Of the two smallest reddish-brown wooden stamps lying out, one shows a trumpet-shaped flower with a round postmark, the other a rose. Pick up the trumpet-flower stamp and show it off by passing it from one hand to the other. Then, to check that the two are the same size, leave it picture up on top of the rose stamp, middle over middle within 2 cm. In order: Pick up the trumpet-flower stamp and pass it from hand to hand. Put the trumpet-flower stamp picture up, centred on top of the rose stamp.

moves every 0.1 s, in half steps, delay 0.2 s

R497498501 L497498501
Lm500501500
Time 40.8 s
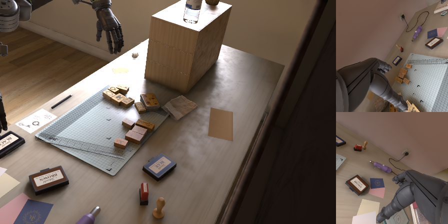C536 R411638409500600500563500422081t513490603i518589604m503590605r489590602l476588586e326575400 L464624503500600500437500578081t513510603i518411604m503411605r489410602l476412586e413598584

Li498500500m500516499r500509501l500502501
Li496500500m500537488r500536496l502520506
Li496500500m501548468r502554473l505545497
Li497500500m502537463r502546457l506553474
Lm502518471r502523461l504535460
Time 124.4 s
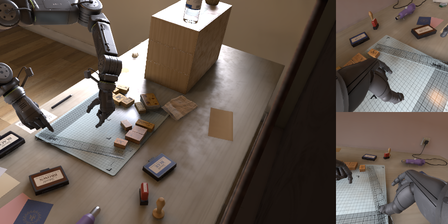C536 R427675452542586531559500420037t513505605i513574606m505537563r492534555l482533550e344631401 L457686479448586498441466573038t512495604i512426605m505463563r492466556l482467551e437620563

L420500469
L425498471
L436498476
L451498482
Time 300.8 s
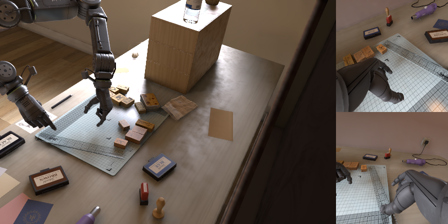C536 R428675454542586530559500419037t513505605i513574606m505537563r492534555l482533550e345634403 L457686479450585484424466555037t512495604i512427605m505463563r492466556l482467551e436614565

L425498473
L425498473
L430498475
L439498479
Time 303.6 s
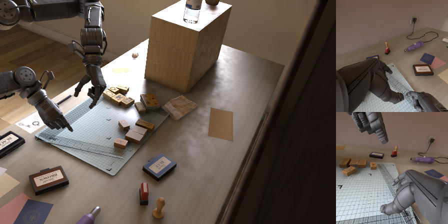C536 R438683464543586529558499419037t513505605i513574606m505537563r492534555l482533550e354638416 L455655463458584465420484557037t512495604i512427605m505463563r492466556l482467551e436613565

R451464454 L587554585518504508500
R460472462 L585566584518504508500
R468480473 L580576580519502506500
R479486484 L566582569517502506500
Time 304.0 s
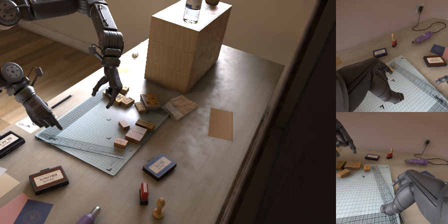C536 R431677457543585529558499418037t513505605i513574606m505537563r492534555l482533550e349635408 L468662476454585473422476557037t512495604i512427605m505463563r492466556l482467551e434609567

R488492492 L553580554515502505500
L534568537512502503500
L522552525510502502500
L510532513
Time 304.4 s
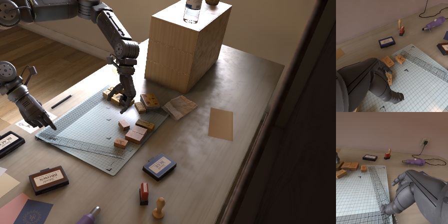C536 R428675454543586529558499419037t513505605i513574606m505537563r492534555l482533550e346633404 L479674486451585481424468556037t512495604i512427605m505463563r492466556l482467551e436613565

hold
hold
L497500501
L497500501
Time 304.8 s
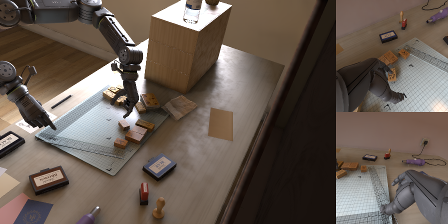C536 R428675454543586529558499419037t513505605i513574606m505537563r492534555l482533550e346633403 L481680488450585484424465555037t512495604i512427605m505463563r492466556l482467551e437617564

hold
L497500501
L497506501
L498516499498500499500
L498522499
L498526499
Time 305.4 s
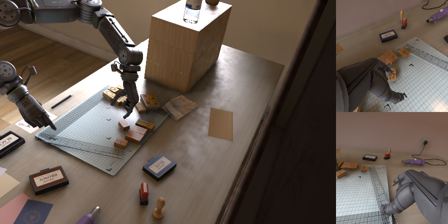C536 R428675454543586529558499419037t513505605i513574606m505537563r492534555l482533550e346633403 L481681489450585485424465555037t512495604i512427605m505463563r492466556l482467551e437617564

L497524501
L497520501
hold
L497506501501500498500
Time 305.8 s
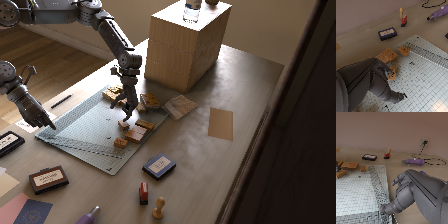C536 R428675454543586529558499419037t513505605i513574606m505537563r492534555l482533550e346633403 L481685488450585484424466556037t512495604i512427605m505463563r492466556l482467551e437619563

L490504498
L478504495i500498500
L465504489
L452504485
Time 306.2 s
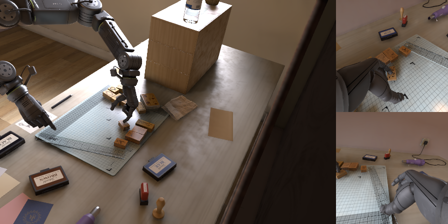C536 R428675454543586529558499419037t513505605i513574606m505537563r492534555l482533550e346633403 L481686488451586484424467556037t512495604i512428605m505463563r492466556l482467551e437619563

L438504481i500498501
L427504476
L426502476
L422498474i500501500
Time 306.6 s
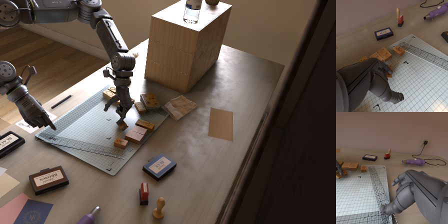C536 R428675454543586529558499419037t513505605i513574606m505537563r492534555l482533550e346633403 L474686486451586484424467555038t512495604i513426605m505463563r492466556l482467551e437617564

L422498474
L422498474
L423498472
L423498472
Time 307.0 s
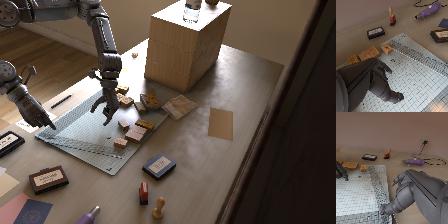C536 R428675454543586529558499419037t513505605i513574606m505537563r492534555l482533550e346633403 L462686482451586484424466555037t512495604i513426606m505463563r492466556l482467551e436614565

L425498473
L424498475
L424498475
L424498475
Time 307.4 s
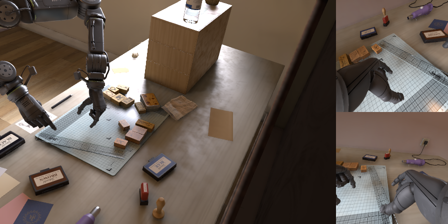C536 R428675454543586529558499419037t513505605i513574606m505537563r492534555l482533550e346633403 L451686477451586484424466555037t512495604i513426606m505463563r492466556l482467551e436614565

L430498475
L439498479
L455498484
L468496488
